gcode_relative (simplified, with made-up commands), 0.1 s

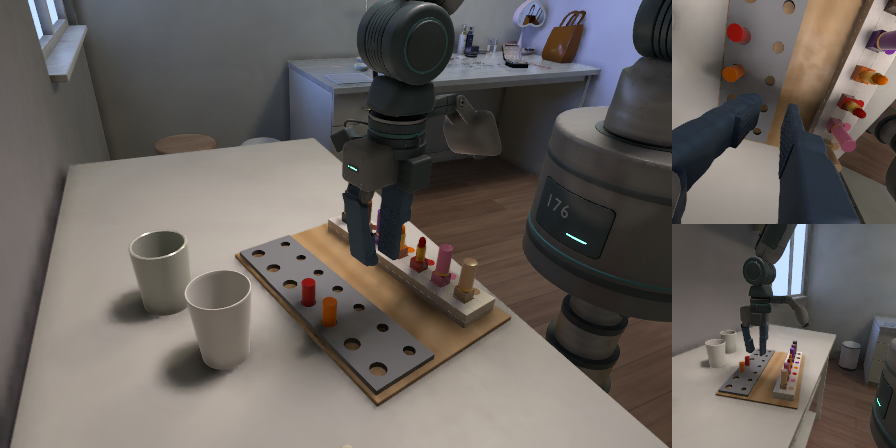R 534 55 111, -1 0 -100, -96 -29 1, 25. Base. Camera 765 482 419, -31 -81 -50, -94 34 3

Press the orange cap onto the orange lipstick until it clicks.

G91 G1 X18.8 Y2.0 Z-11.8
